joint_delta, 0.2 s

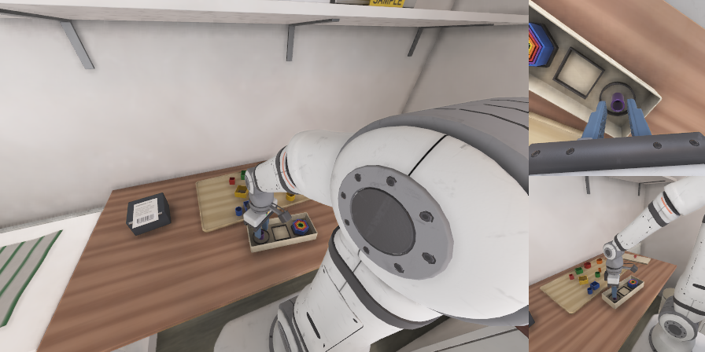R joints -2 -8 140 0 48 -31, 341 10 46, 0 0 -100, -55 84 0, 29. Torso joints 396. Base. Camera 4 121 560, 74 -27 -62, -34 -94 0

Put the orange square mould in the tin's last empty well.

R521511454500536474500
